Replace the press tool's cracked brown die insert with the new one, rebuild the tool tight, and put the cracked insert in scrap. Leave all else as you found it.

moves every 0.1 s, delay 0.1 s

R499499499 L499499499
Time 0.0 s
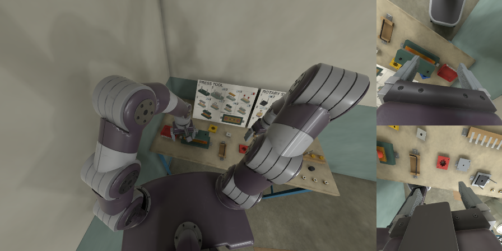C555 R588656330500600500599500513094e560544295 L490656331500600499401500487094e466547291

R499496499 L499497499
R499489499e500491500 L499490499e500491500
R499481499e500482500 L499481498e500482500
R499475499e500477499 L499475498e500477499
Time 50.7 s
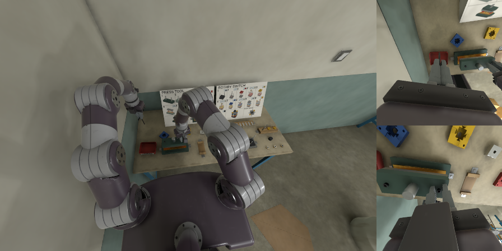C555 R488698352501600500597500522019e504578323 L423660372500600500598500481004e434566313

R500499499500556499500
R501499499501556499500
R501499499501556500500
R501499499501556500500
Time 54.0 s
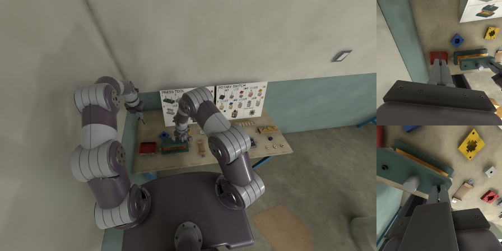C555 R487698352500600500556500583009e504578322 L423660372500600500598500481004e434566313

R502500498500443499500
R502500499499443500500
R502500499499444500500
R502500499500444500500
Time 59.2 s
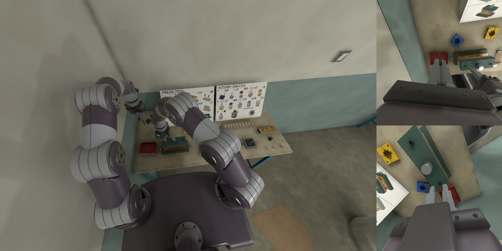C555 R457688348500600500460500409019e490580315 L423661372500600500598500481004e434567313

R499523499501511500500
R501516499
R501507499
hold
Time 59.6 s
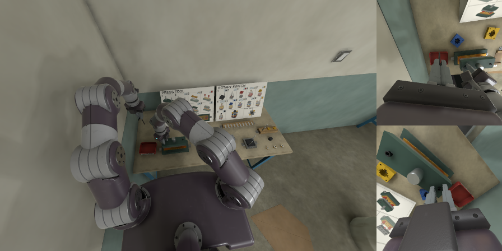C555 R457697348501600500446500416019e488586316 L423661372500600500598500481004e434567313

hold
R501501499
R501502500500500501481
hold
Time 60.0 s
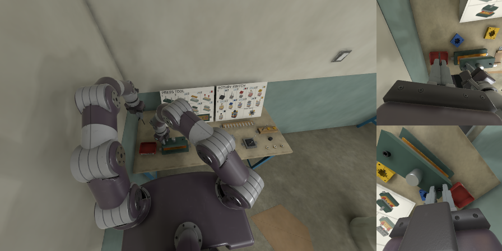C555 R457698348500600500446500416016e488586316 L423661372500600500598500481004e434567313

R501500499
hold
R501500499500496500500
R501500499500477500500
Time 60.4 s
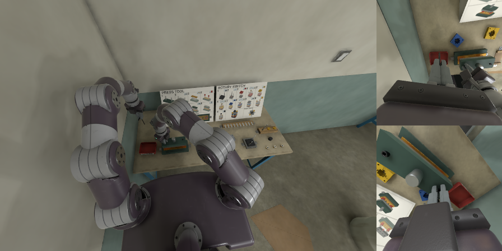C555 R457698348500600500448500415009e488586316 L423661372500600500598500481004e434567313

R501500499500456500500
R501500499500446500500
R501500499500444500500
R501500499499444500500
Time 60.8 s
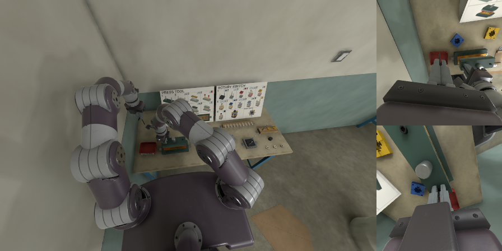C555 R457698348500600500506500400009e488586316 L423661372500600500598500481004e434567313

R501500499499444500500
R501500499500444501500
R501500499500443501500
R501500499499443500500
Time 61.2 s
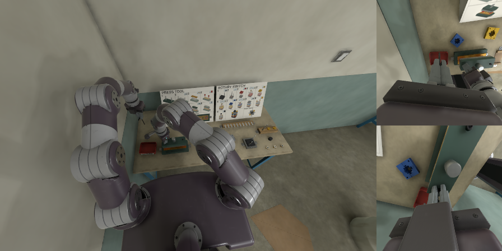C555 R457698348500600500577500437009e488586316 L423661372500600500598500481004e434567313

R501500499499444500500
R502500499500444500500
R502500499500444500500
R502500499500444500500
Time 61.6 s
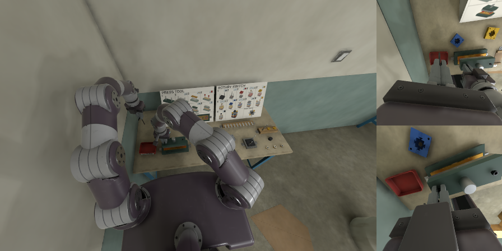C555 R457698348500600500599500514009e488587316 L423661372500600500598500481004e434567313

R502500499500444500500
R502500499500444500500
R502500499500445500500
R502500499500444500500
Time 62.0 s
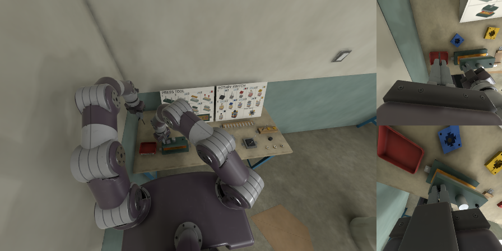C555 R457698348501600500557500582009e488587316 L423661372500600500598500481004e434567313

R502500499500444500500
R502500499500444500500
R502500499500444500500
R502500499500444500500
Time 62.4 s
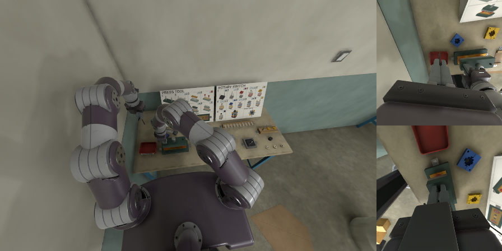C555 R457698348500600500478500598009e488586316 L423661372500600500598500481004e434567313

R502500499500444500500
R502500499500444500500
R502500499500444500500
R502500499500445500500
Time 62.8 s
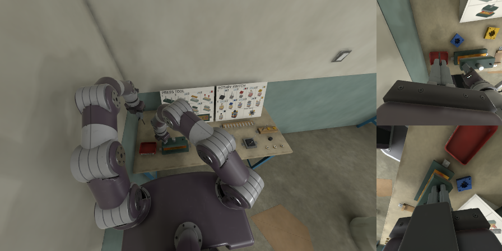C555 R457698348500600500413500550009e488586316 L423661372500600500598500481004e434567313

R502500499500444500500
R501500499500444500500
R501500499500448500500
R501501499500467500500
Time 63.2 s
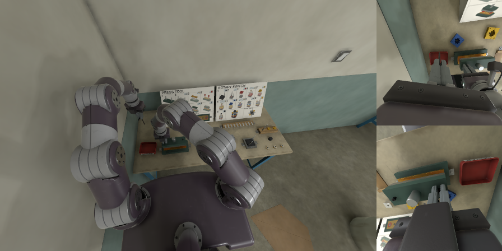C555 R457698348500600500407501463009e488586316 L423661372500600500598500481004e434567313

R501501499500488500510
R501501499500498500509
R501500500
hold
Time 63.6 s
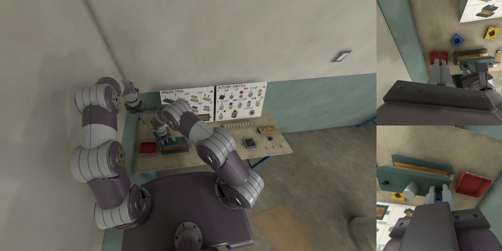C555 R457698348501600500412501453018e488587316 L423661372500600500598500481004e434567313

hold
hold
R501499499500523501500
R501499499500545501500
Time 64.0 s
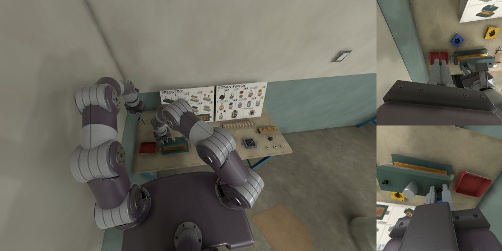C555 R457698348500600500407500464018e488587316 L423661372500600500598500481004e434567313

R501499499500554500500
R501499499501555499500
R501499499501555500500
R501499499500555500500
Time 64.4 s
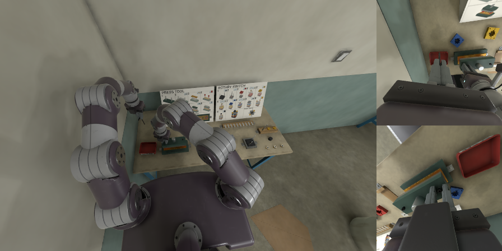C555 R457698348500600501409500542018e488587316 L423661372500600500598500481004e434567313

R502499499500555500500
R502499499501555500500
R501499499501555500500
R501499499500555500500
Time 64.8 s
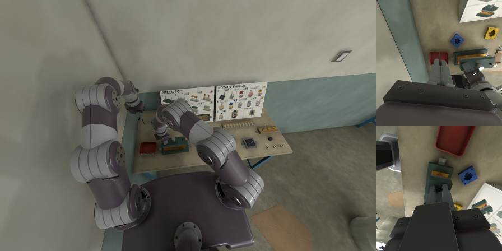C555 R457698348501600501468499595018e488587315 L423661372500600500598500481004e434567313

R501499499500555500500
R501499500500555500500
R501499499500555500500
R501499499500555500500
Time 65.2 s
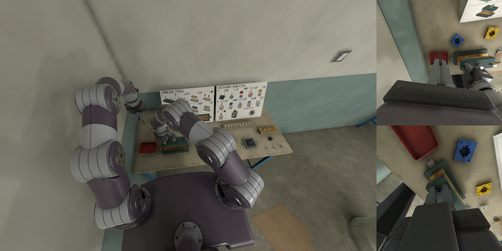C555 R457698348501600500546499589018e488587316 L423661372500600500598500481004e434567313

R501499499500555500500
R501499499501555500500
R501499499501555500500
R501499499500555500500
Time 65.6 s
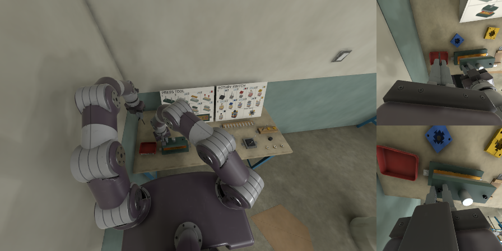C555 R457698348501600500596499527018e488587316 L423661372500600500598500481004e434567313

R501499499500555500500
R501499499501555500500
R501499499501555500500
R501499499501555501500
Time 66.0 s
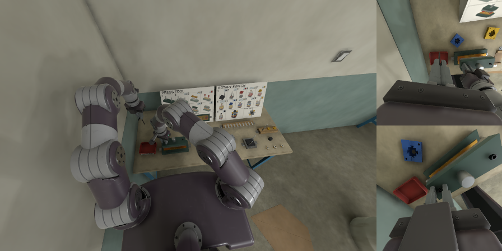C555 R457698348501600500586499449018e488587316 L423661372500600500598500481004e434567313

R501499499500555501500
R501499499500555500500
R501499499500555500500
R501499499501555500500
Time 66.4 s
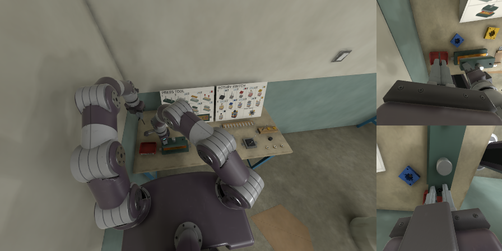C555 R457698348500600499522499402018e488587316 L423661372500600500598500481004e434567313

R501499499501555500500
R501499499501551500500
R501499499500533500500
hold
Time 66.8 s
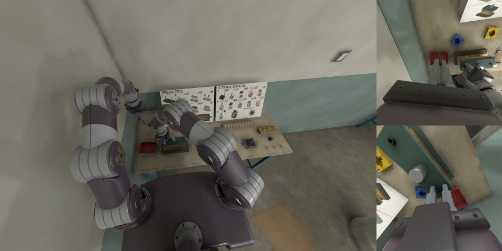C555 R457698348500600500456500410018e488587316 L423661372500600500598500481004e434567313

hold
R502499499500500500482
hold
R501499499
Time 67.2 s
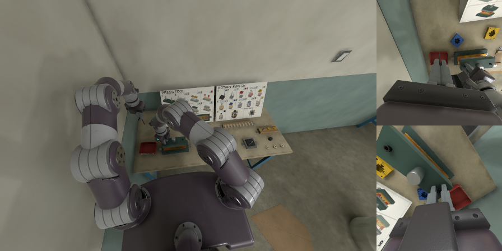C555 R457698348500600500454500411009e488587316 L423661372500600500598500481004e434567313

hold
R501499499500496500500
R501499499500477500500
R501499499500456500500
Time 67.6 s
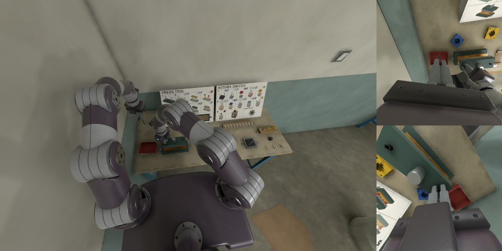C555 R457698348500600500467500406009e488587316 L423661372500600500598500481004e434567313

R501499499500446500500
R501499499500445501500
R501499499499445501500
R501499499499444500500
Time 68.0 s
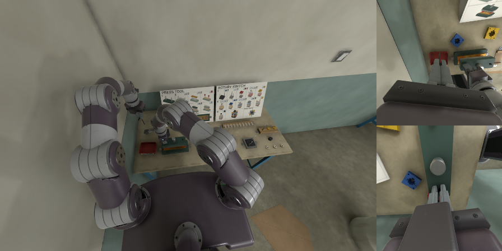C555 R457698348500600500545500411009e488587316 L423661372500600500598500481004e434567313

R501499499500444500500
R501499499500445500500
R501499499500444500500
R502499499499445500500
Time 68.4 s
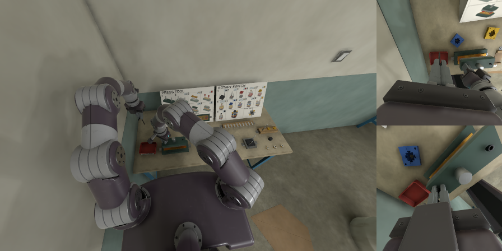C555 R457698348501600500596499472009e488587316 L423661372500600500598500481004e434567313

R502499499499445500500
R502499499500444500500
R502500499500444500500
R502500499500444500500
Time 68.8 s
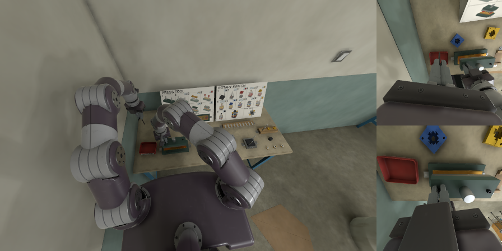C555 R457698348501600500580499560009e488587316 L423661372500600500598500481004e434567313

R502500499500445500500
R502500499500445500500
R502500499500444499500
R502500499500444499500
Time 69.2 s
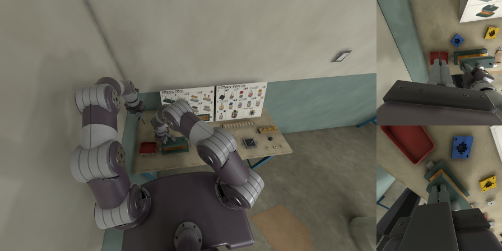C555 R457698348501600501521499598009e488587316 L423661372500600500598500481004e434567313

R502500499500444500500
R502500499500444500500
R502500499500445500500
R502500499500444500500
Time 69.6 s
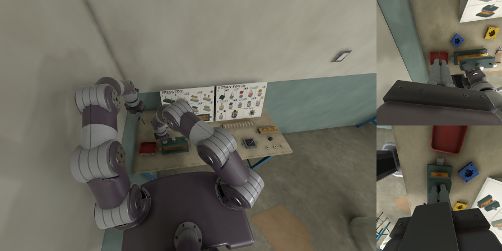C555 R457698348500600501443499582009e488587315 L423661372500600500598500481004e434567313

R502500500500445500500
R502500500500445500500
R502500500500444500500
R502500500500444500500
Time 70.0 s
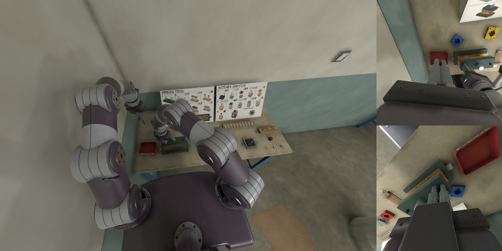C555 R457698348500600501401500514009e489587316 L423661372500600500598500481004e434567313

R501500500500445500500
R501500500500448500500
R501500500500467500500
R501500499500488500510
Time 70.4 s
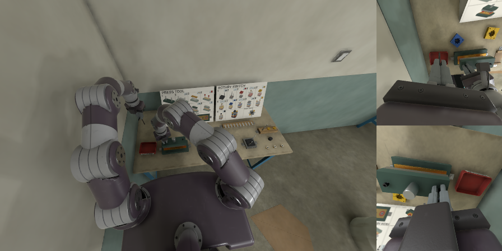C555 R457698348500600500414500448009e488587316 L423661372500600500598500481004e434567313

R501500499500498500500
hold
hold
hold
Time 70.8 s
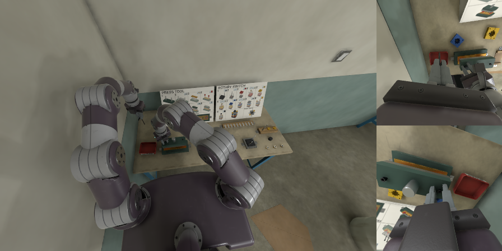C555 R457698348500600500415500447019e488587316 L423661372500600500598500481004e434567313

hold
R501499500501523500500
R501499500501546500500
R501499499500555500500
R501499499500556500500
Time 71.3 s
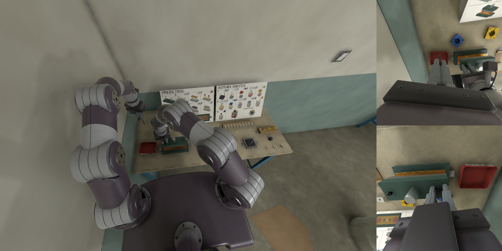C555 R457698348500600500400500496019e488587316 L423661372500600500598500481004e434567313

R502499499500556500500
R502499499501556500500
R501499499501555500500
R501499499500556500500
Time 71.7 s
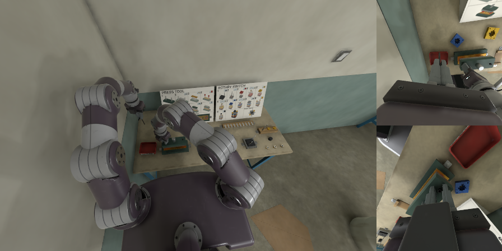C555 R457698348500600501429500571019e488587315 L423661372500600500598500481004e434567313

R501499499500555500500
R501499499500556500500
R501499499500556500500
R501499499500556500500
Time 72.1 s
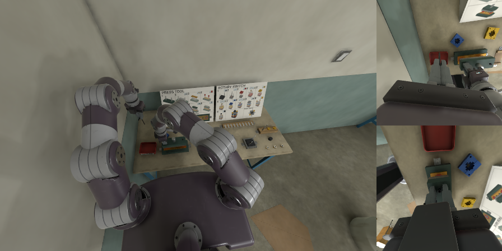C555 R457698348501600500504500600019e488587315 L423661372500600500598500481004e434567313

R501499499500555499500
R501499499500555500500
R501499500500555500500
R501499500500555500500
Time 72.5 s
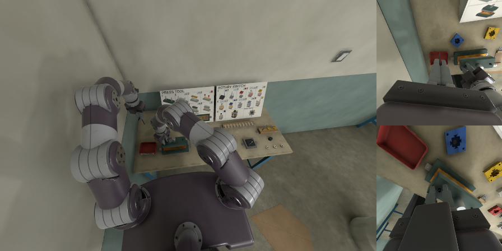C555 R457698348501600500581499558019e488587316 L423661372500600500598500481004e434567313

R501499499500556500500
R501499499501556500500
R501499499501556500500
R501499499500556500500
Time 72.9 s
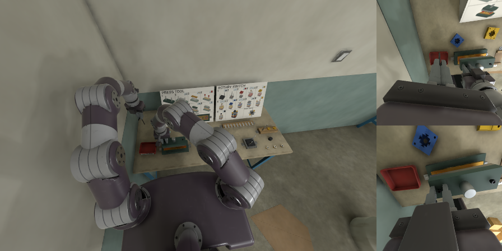C555 R457698348501600500599499490019e488587316 L423661372500600500598500481004e434567313

R501499499500556500500
R501499499500555500500
R501499499501556500500
R501499499501555500500
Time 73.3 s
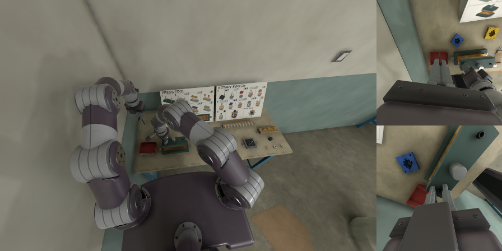C555 R457698348500600499561499420019e488587316 L423661372500600500598500481004e434567313

R501499499501555500500
R501499499500556500500
R501499499500556500500
R501500499500551500500
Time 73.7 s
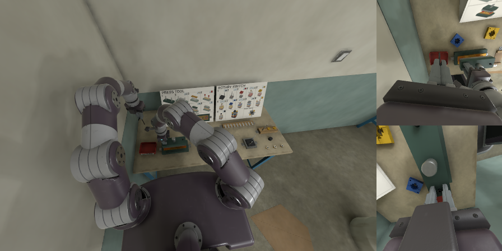C555 R457698348500600500483500401019e489587316 L423661372500600500598500481004e434567313

R501500499501533500500
hold
R501499499500502500500
R501499499500500500481
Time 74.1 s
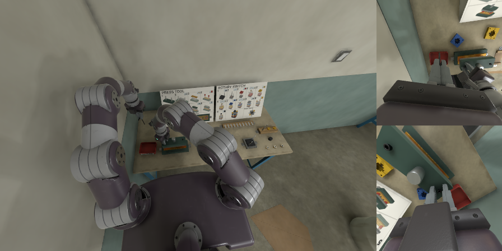C555 R457698348500600500455500411019e488587316 L423661372500600500598500481004e434567313

hold
hold
hold
R502499499500496500500
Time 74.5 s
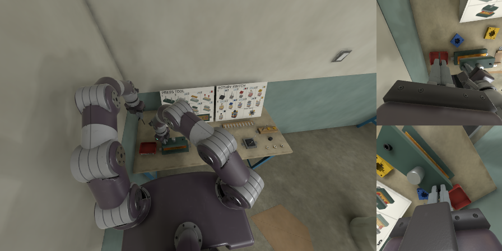C555 R457698348500600500456500410009e488587316 L423661372500600500598500481004e434567313

R502499499500477500500
R502499499500457500500
R502499499500447500500
R502499499499445500500
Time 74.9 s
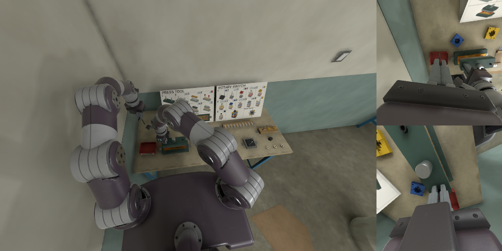C555 R457698348500600500506500400009e489587316 L423661372500600500598500481004e434567313

R502499499499445500500
R502499499500445500500
R502499499500444500500
R502499499499444500500
